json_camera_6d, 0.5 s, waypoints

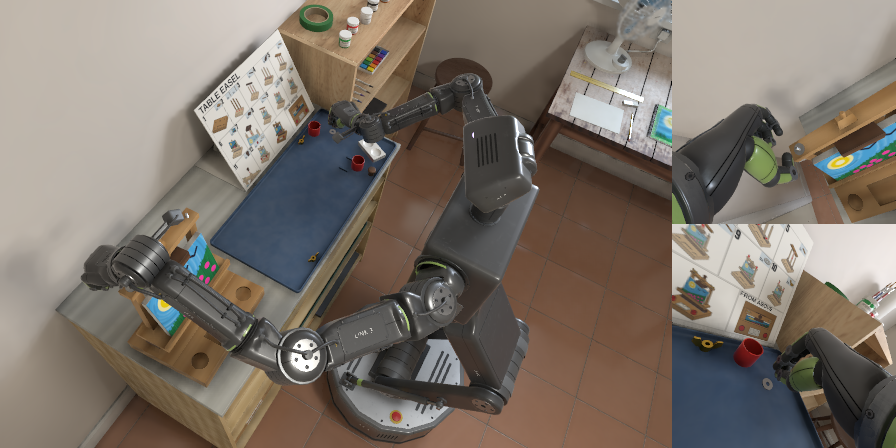R -8 -335 1670, -30 17 94, -42 -91 3, 0, tips 15 42 124, 24 50 125, 6 50 125, -10 42 60, -22 41 54. L -404 106 962, -9 53 84, 90 41 -16, 17, tips 17 -24 106, 17 -70 108, 6 -43 74, -10 -40 66, -21 -39 59. Base. Camera 1276, 10 -53 -84
{"right": {"position": [-0.008, -0.335, 1.670], "rotation": [-0.857, 0.385, -0.341, -0.419, -0.908, 0.027], "gripper": 0.000, "thumb": [0.015, 0.042, 0.124], "index": [0.024, 0.050, 0.125], "middle": [0.006, 0.050, 0.125], "ring": [-0.010, 0.042, 0.060], "little": [-0.022, 0.041, 0.054]}, "left": {"position": [-0.404, 0.106, 0.962], "rotation": [0.430, -0.741, 0.516, 0.898, 0.411, -0.158], "gripper": 0.017, "thumb": [0.017, -0.024, 0.106], "index": [0.017, -0.070, 0.108], "middle": [0.006, -0.043, 0.074], "ring": [-0.010, -0.040, 0.066], "little": [-0.021, -0.039, 0.059]}, "base": [0.000, 0.000, 0.000]}

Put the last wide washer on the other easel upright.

{"right": {"position": [-0.008, -0.335, 1.670], "rotation": [-0.857, 0.385, -0.341, -0.419, -0.908, 0.028], "gripper": 0.064, "thumb": [0.016, -0.008, 0.124], "index": [0.016, 0.104, 0.124], "middle": [0.006, 0.042, 0.077], "ring": [-0.010, 0.040, 0.065], "little": [-0.022, 0.040, 0.057]}, "left": {"position": [-0.403, 0.107, 0.962], "rotation": [0.430, -0.741, 0.516, 0.898, 0.411, -0.158], "gripper": 0.017, "thumb": [0.017, -0.024, 0.107], "index": [0.017, -0.070, 0.108], "middle": [0.006, -0.044, 0.074], "ring": [-0.010, -0.040, 0.066], "little": [-0.021, -0.039, 0.059]}, "base": [0.000, 0.000, 0.000]}
